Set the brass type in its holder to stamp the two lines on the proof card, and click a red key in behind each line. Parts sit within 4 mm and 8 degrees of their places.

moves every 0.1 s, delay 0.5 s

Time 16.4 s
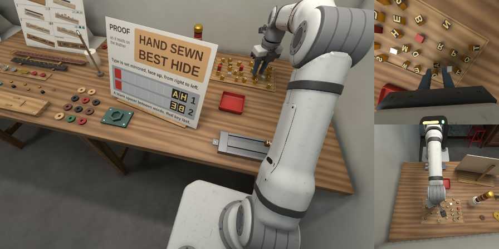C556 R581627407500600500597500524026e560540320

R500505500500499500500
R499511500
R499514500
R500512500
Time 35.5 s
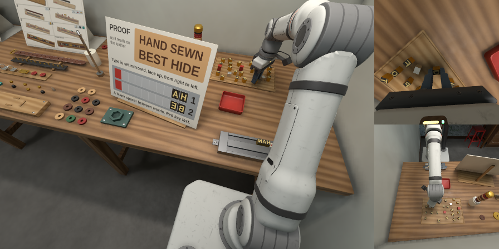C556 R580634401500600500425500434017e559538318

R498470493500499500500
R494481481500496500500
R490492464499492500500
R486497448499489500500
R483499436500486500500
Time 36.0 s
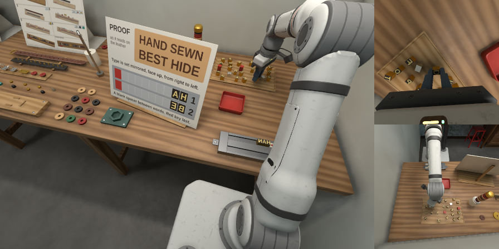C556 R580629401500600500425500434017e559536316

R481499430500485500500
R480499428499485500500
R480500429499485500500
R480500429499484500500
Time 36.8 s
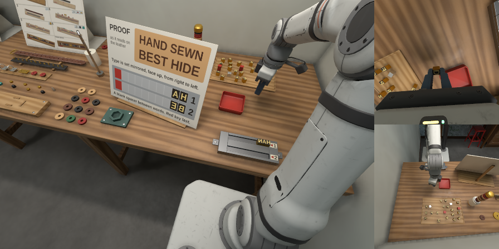C556 R570620366500600501444501417017e552518285

R489504458499491501500
R493508475499494501500
R497513489
R499513497
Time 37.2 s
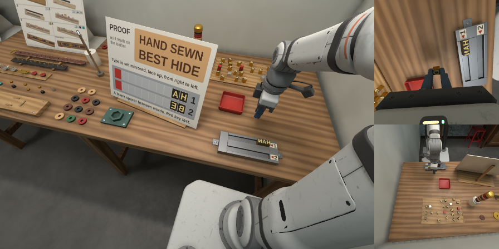C556 R562621338500600500464501407017e546513259

R500510501
R501506501
hold
hold
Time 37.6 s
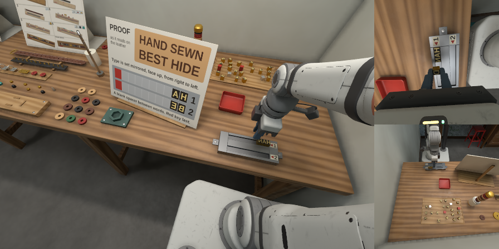C556 R557622319500600500477500403017e542513242

hold
R500502500
R500505500
R501506500
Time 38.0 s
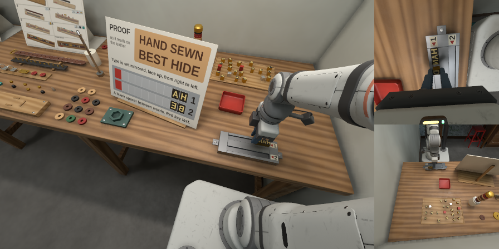C556 R557627318500600500477500403017e543513245

R501506500
R501506500
R501506499
R503504499
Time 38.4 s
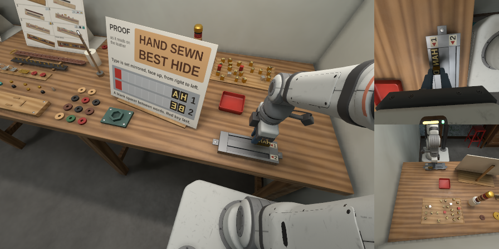C556 R557627319500600500477500403017e543513245

R504502499
hold
hold
R501500500500500499510
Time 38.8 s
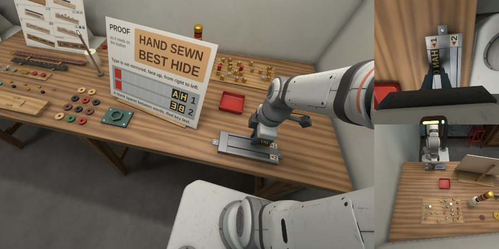C556 R558630319500600500477500403017e543513247

R501500500500500499509
hold
hold
R500499500
R500495500
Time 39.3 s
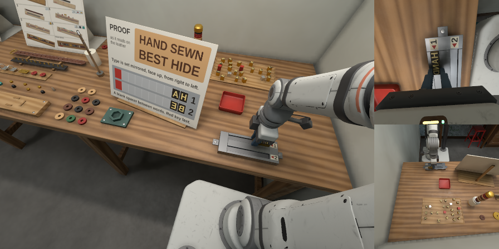C556 R559631318500600500477500403017e543513248

R500490500
R501484502500499500500
R502481506
R506486517500498500500
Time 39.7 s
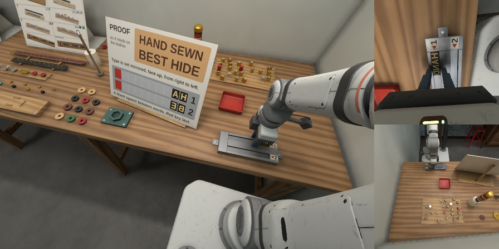C556 R559631318500600500477500403026e543513248

R511493530500496500500
R516498546500493500500
R519499557500492500500
R521499563500491500500
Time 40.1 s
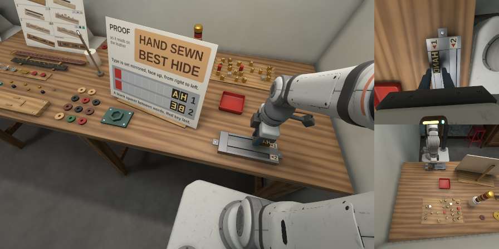C556 R559627319500600500478500402026e543513245

R523500565500491500500
R523500565501491500500
R523500565501491500500
R522499565501491500500
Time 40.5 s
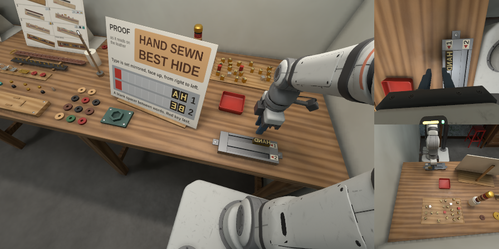C556 R563623330500600500483500401026e545513254

R522500565501491500500
R523500565501491500500
R523500564501491499500
R521501560501492499500
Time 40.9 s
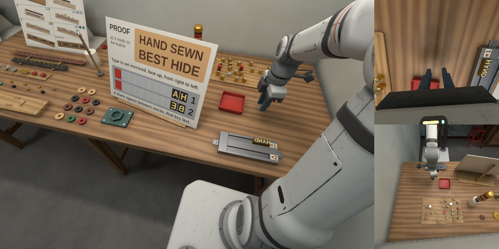C556 R572623356500600499496499400026e551516279

R518503553501493500500
R514507539501494500500
R509510525501496500500
R504508512
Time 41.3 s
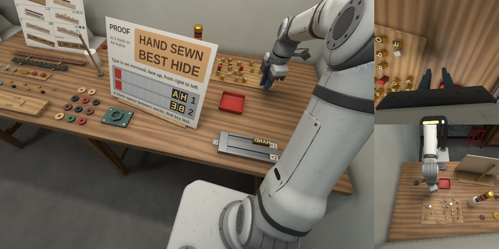C556 R581623382500600499508500400026e558526301

R501505504
hold
hold
hold
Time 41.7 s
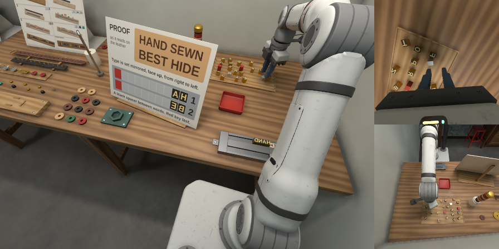C556 R588625403500600500519500402026e563539318

hold
R500502500
R500505500
R500511500
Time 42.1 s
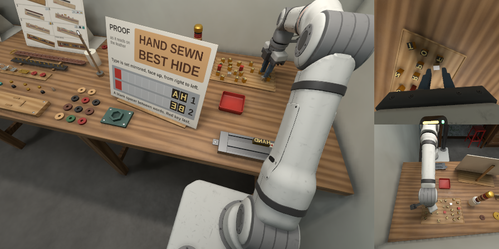C556 R590628406500600500520500402026e564542321

R500514500
R500512500
R500508500
hold
hold
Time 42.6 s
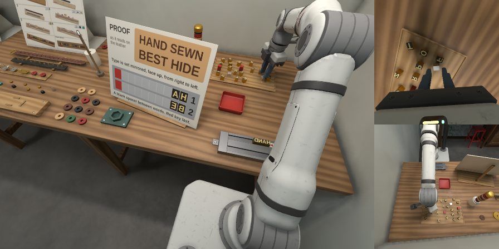C556 R589629406500600500520500402026e564542321

hold
R500500500500499500484
hold
hold
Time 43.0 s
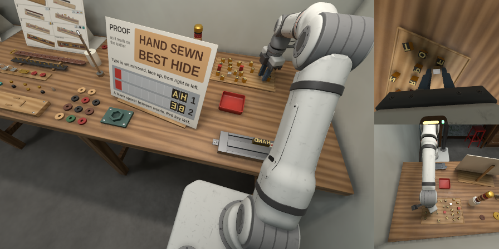C556 R590633407500600501520501402026e564543322

hold
hold
hold
R500498499500500500493
R500492499
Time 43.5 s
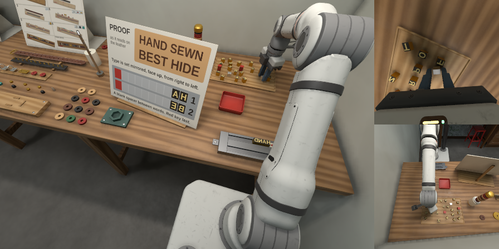C556 R590634407500600500521500402020e564543322

R500483500
R500472500
R499467497
R496474489500502500500
R492487479499503500500
